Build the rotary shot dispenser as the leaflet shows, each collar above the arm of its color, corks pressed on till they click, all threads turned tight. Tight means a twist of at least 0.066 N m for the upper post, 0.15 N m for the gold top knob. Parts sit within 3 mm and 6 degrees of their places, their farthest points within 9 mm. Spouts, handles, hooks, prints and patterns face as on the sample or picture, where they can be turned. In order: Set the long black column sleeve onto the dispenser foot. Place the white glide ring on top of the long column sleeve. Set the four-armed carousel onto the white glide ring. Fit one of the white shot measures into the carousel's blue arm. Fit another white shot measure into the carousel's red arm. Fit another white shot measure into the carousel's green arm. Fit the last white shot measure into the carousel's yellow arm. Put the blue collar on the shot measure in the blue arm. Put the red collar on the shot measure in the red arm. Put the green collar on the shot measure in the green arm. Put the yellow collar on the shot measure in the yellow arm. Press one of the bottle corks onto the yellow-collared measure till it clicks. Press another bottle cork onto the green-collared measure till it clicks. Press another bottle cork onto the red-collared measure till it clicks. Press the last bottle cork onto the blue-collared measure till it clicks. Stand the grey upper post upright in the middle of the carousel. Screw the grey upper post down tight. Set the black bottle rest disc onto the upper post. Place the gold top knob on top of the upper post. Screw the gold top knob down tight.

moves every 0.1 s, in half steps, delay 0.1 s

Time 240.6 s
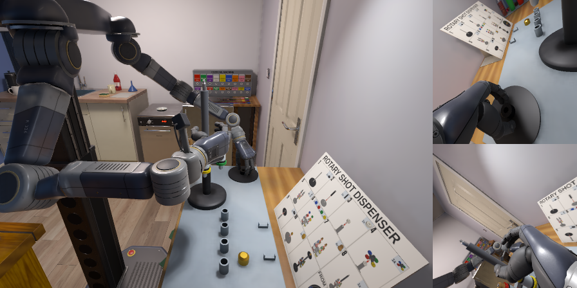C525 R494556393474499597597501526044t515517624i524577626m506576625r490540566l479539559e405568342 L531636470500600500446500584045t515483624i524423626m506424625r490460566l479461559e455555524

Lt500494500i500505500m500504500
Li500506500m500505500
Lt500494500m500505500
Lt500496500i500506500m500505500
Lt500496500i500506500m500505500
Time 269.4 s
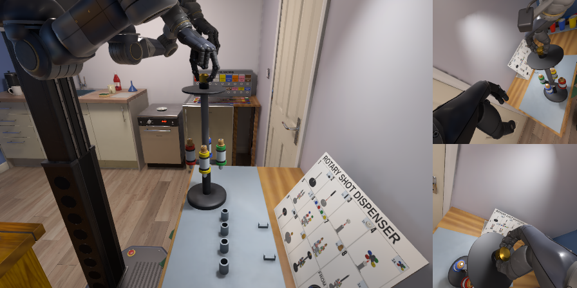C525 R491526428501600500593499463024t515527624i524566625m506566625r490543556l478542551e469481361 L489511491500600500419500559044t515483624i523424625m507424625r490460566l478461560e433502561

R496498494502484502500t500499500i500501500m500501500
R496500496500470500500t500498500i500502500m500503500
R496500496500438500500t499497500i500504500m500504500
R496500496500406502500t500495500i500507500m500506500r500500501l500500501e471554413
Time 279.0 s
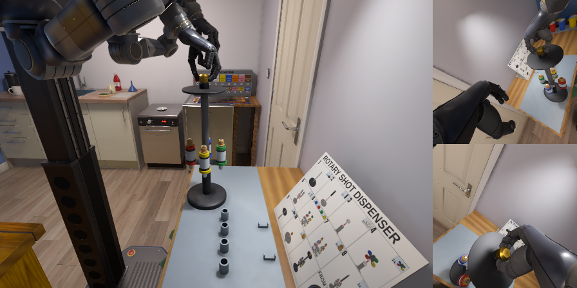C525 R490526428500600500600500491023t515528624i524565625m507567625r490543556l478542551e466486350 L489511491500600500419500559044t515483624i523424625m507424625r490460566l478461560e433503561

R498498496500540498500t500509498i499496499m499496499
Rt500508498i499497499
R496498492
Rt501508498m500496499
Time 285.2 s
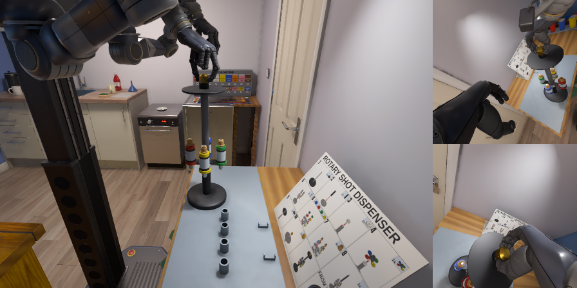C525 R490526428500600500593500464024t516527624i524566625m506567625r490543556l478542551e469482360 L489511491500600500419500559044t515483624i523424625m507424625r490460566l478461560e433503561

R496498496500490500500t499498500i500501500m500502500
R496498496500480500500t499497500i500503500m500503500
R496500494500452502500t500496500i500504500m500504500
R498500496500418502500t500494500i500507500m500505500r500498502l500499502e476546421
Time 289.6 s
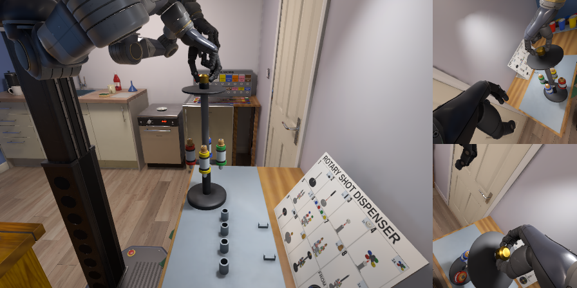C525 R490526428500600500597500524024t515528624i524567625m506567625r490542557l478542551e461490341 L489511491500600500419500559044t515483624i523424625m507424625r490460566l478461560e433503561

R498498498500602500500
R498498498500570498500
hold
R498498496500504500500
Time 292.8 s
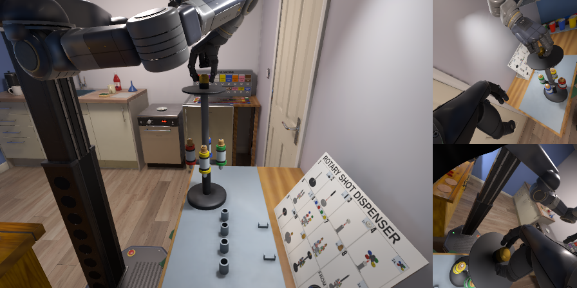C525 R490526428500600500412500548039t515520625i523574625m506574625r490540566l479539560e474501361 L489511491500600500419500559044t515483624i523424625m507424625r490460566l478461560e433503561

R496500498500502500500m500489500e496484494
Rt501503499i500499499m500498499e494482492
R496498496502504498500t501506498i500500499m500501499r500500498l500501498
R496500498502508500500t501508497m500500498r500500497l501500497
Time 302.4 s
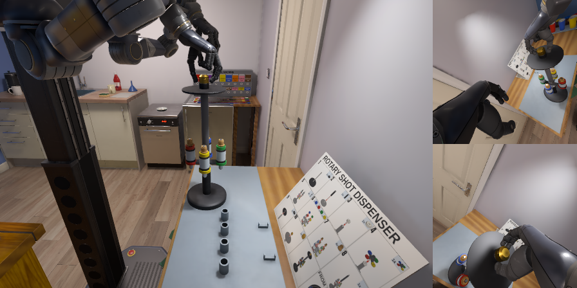C525 R490526428500600499600500509037t515520625i523573625m506572625r490542559l479540553e465488348 L489511491500600500419500559044t515483624i523424625m507424625r490460566l478461560e433503561

R498498498500406500500r500498504l500500502
R498498500500404500500r500500502l500500502
R498500500500404500500r500500502e498568492
R498500500500404500500r500500502l500500502
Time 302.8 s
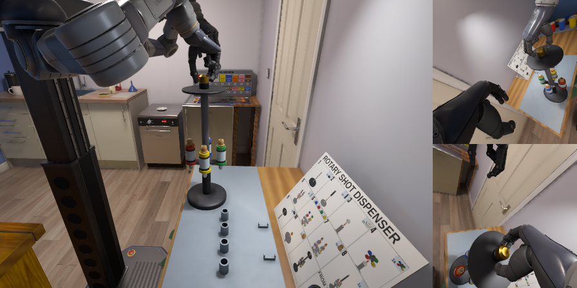C525 R490526427499600500569501573039t515520625i524574625m506574625r490539564l478540557e461505337 L489511490500600500419500559044t515483624i523424625m507424625r490460566l478461560e433503561

R498500498500404498500
R498500500502418498500r500501501
R498500500500456500500r500501501l501499501e513508517
R496498498
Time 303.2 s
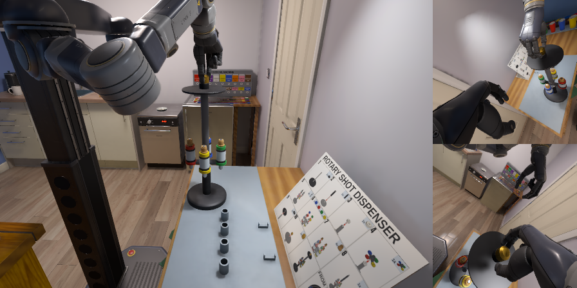C525 R490526428500600500507500600039t515520625i524574625m506574625r490540565l478540559e464515342 L489511491500600500419500559044t515483624i523424625m507424625r490460566l478461560e433503561

hold
R496500498500500498500
R498500498
R498500498500500500500
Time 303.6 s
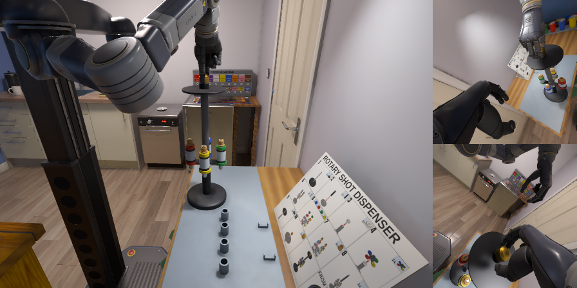C525 R490526428500600500502500600039t515520625i524574625m506574625r490540566l479539560e465514342 L489511491500600500419500559044t515483624i523424625m507424625r490460566l478461560e433503561

Rt500507500i500494500m500493500
Rt500513500i500489500m500488500
Ri500489500
R496498498500502500500t500503499i500499500m500499499r500500499l500500499
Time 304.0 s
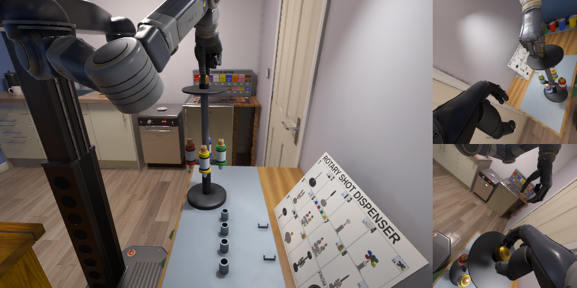C525 R490526428500600500502500600028t515525625i524569625m506568626r490540566l479539560e465514342 L489511491500600500419500559044t515483624i523424625m507424625r490460566l478461560e433503561

Rt501506498i499500499m500499498r500500497l500500498
R498500496500504500500t501508497i499499499m500498498l501500497
R498498498500514500500t501510498i499495499m500494499r500500497
R496498498500536500500t501508498r500500497l501501497
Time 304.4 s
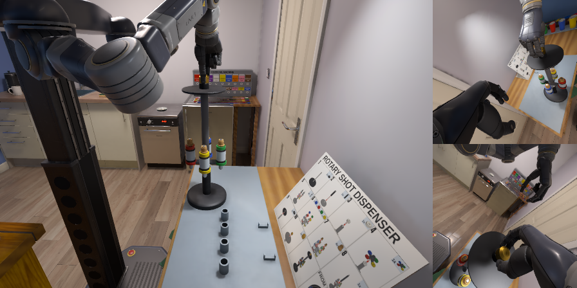C525 R491526428500600500503500600025t515528624i523568625m506568625r490540564l479539558e464514342 L489511491500600500419500559044t515483624i523424625m507424625r490460566l478461560e433503561

R496498498500562498500m500494498r500500497
R496498498500586498500r500500497l500500498e476458471
R496498498500600500500r500500497l500500498
R496500498500602500500
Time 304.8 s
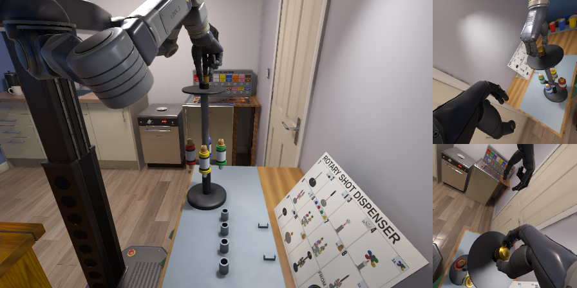C525 R490526428500600499546500589024t515528624i523567625m506567625r490540561l479540555e461509337 L489511491500600500419500559044t515483624i523424625m507424625r490460566l478461560e433503561

R498500498500602500500r500501497l500501498e509414524
R498498498500604500500
R498498500502600500500
R498498500502586498500r499501499l500501499
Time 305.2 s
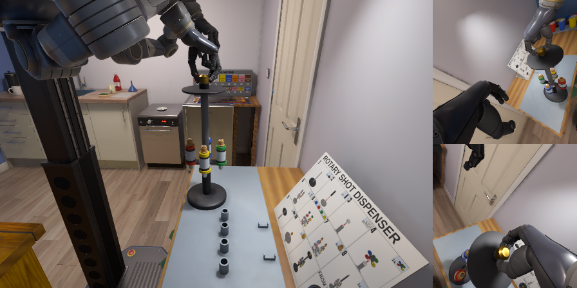C525 R490526428500600499595501532024t514528624i524567626m506566625r491541558l479540553e462491342 L489511491500600500419500559044t515483624i523424625m507424625r490460566l478461560e433503561

R498498498500568500500
R498498498500552500500t504509498r499501499l500501499
R498498498500540500500
R498498498500528500500
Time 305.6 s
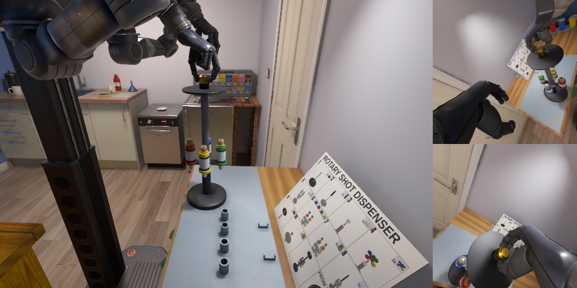C525 R490526428500600500598500479024t512527624i524567625m507566625r490541557l478541552e468482355 L489511491500600500419500559044t515483624i523424625m507424625r490460566l478461560e433503561

R498498498500518500500t507509498m499496499r500502499
R496498498500510500500
hold
hold
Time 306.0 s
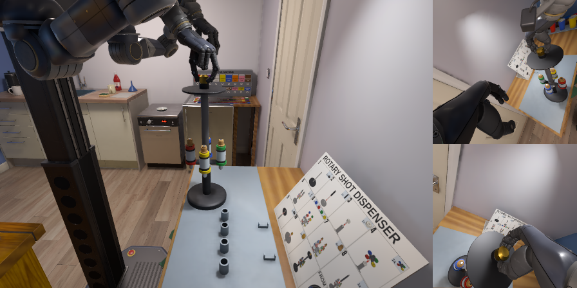C525 R490526428500600500594500465024t512527624i524567626m506566625r490543556l478541551e469481360 L489511491500600500419500559044t515483624i523424625m507424625r490460566l478461560e433503561

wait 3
R496500498
hold
hold
Rt501506499i499497499m500498499
R498500498500498500500t500501500i500499500m500499500
R498500498500488500500t500499500i500501500m500501500
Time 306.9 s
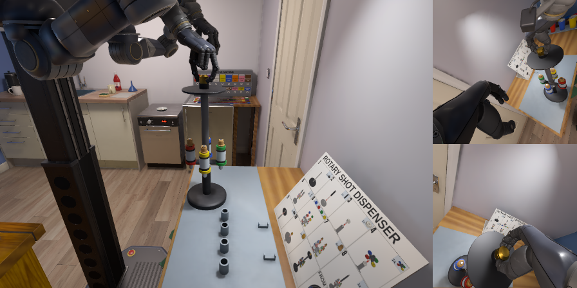C525 R490526428500600499593500464024t516527624i524567626m506566625r490543556l478541551e469481360 L489511491500600500419500559044t515483624i523424625m507424625r490460566l478461560e433503561

R496498498500474500500t500498500i500503500m500502500
R496498498502454500500t500497500i500504500m500504500
R498500496502436500500t500495500i500505500m500506500r500499501l500500501
R498500496500428500500t500495500i500504500r500498504e476544433
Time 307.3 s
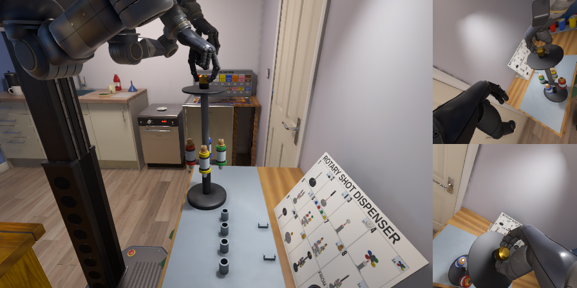C525 R490526428500600500599500484029t516525624i524570626m506569625r490543556l478541551e468484355 L489511491500600500419500559044t515483624i523424625m507424625r490460566l478461560e433503561

R498498496500428500500r500499503l501498505
R498498498500428500500t499498500m501501500r500498506l500499503
R498498498502432500500r500500504l501497504
R498498498502458500500r500499503l501498503
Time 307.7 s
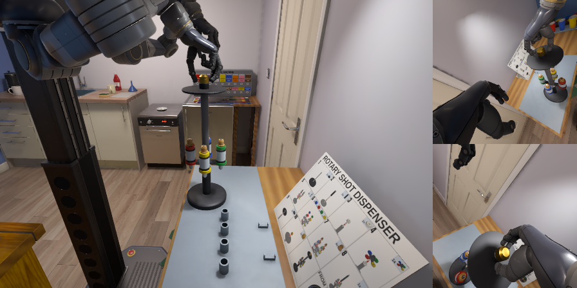C525 R490526428500600499593500538038t516520624i524574626m506573625r490541560l478540555e463495342 L489511491500600500419500559044t515483624i523424625m507424625r490460566l478461560e433503561

Rr500500502
Rr500500502l500500502
Rr500500502
Rr500500502
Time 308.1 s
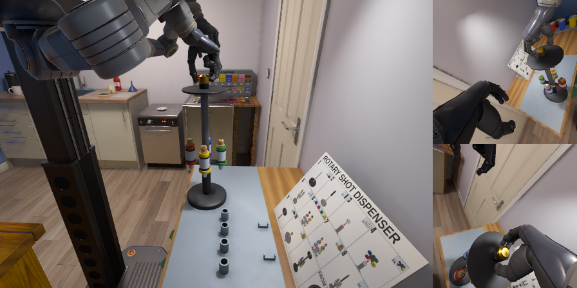C525 R490526428500600500584500554039t515520624i524574626m506573625r490541564l479538558e462500339 L489511491500600500419500559044t515483624i523424625m507424625r490460566l478461560e433503561

Rl500501501
Rt500508500i500491500m500491500
Rt500512500i500488500m500488500
Rt500503500i500498500m500499500
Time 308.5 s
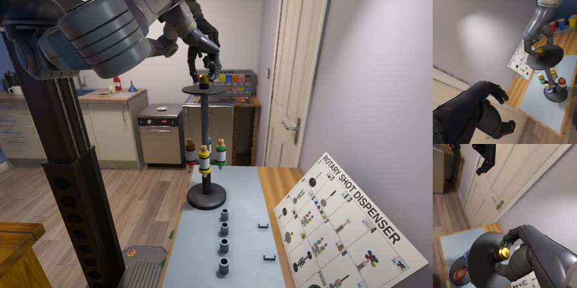C525 R490526428500600500584500554031t515523624i524570626m507569626r490541565l478539559e462500339 L489511491500600500419500559044t515483624i523424625m507424625r490460566l478461560e433503561

Rt501511497i499495498m500496497r500500499l501500499
Rt502522492i498491496m499491495r500500497l501500497
R496500498500502500500t503529489i498485495m499486494
R498498498500512500500r500500497e500484502
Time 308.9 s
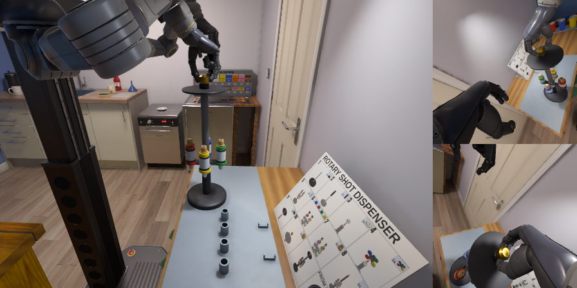C525 R490526428500600500584500554023t515529624i524567625m506567624r490541564l479539558e462500339 L489511491500600500419500559044t515483624i523424625m507424625r490460566l478461560e433503561

R498498498500526498500t503527490i498485496m500485495r500500497l501500498
R498498498500538498500l501501498
R500498498500542500500r500500497l501501498
R500498496498540500500l500500498
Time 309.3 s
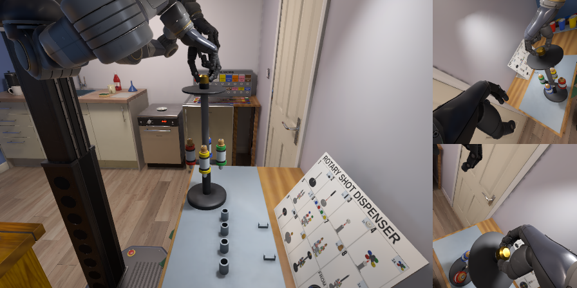C525 R490526428500600500594500535022t512529623i524565625m507567625r490541561l479540555e463495341 L489511491500600500419500559044t515483624i523424625m507424625r490460566l478461560e433503561

R498498496498540500500t508528490r500501497l500500498
R498498494500542500500e512466535
R500498494500542500500t510528490i498488496m498484494r500501498l500501498
R498498494500542500500
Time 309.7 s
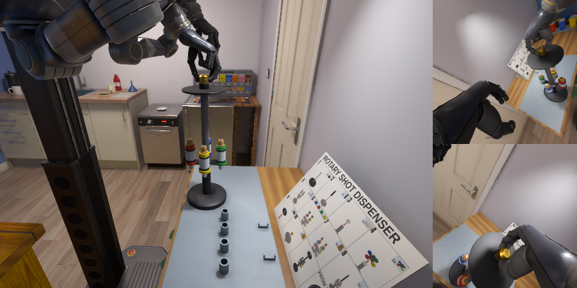C525 R490526428500600500600499506021t509529623i524564625m508567625r490541558l479540553e465488348 L489511491500600500419500559044t515483624i523424625m507424625r490460566l478461560e433503561

R498498494500542500500t513528489r499501498e510472537
R498498492500534502500
Rt515528489m498483493l500501499
R498498494498506500500
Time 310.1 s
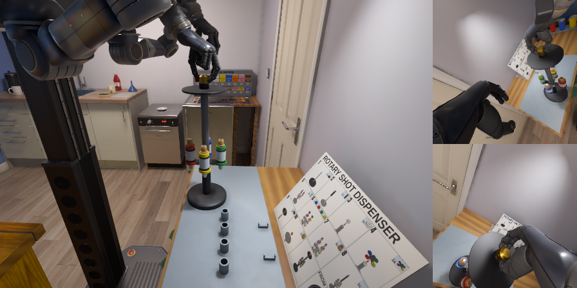C525 R490526428500600500598500481020t509530623i526563625m506567625r490542556l479541551e467483355 L489511491500600500419500559044t515483624i523424625m507424625r490460566l478461560e433503561

hold
Rt516528489i496488496m500485494r500501500
R498500496500500500500
hold
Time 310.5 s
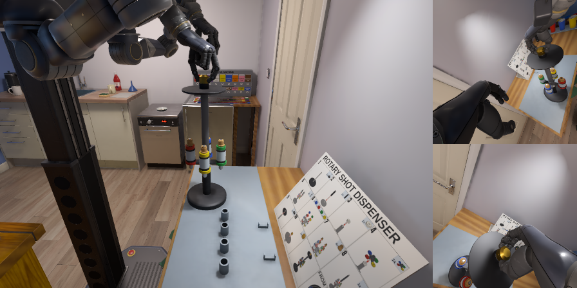C525 R490526428501600500598499480020t509530623i526563625m505566625r490543556l478542551e468483356 L489511491500600500419500559044t515483624i523424625m507424625r490460566l478461560e434503561

hold
Rt516528489
R498500496500500500500
hold
Rt516528488i495487495
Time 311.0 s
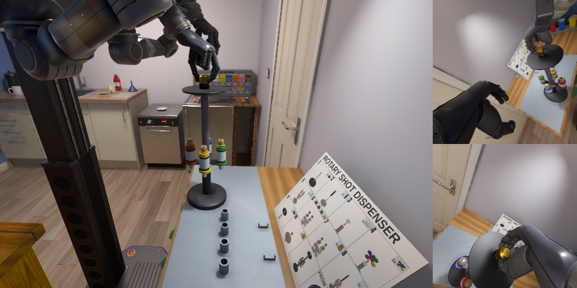C525 R490526429501600500598499481020t511530623i526563625m505566625r490543556l478542551e468483355 L489511491500600500419500559044t515483624i523424625m507424625r490460566l478461560e433503561

hold
Rt510520493i497491497m501489496
Rt502506499i500497499m501497499
Rt499499500i501500500m500501500
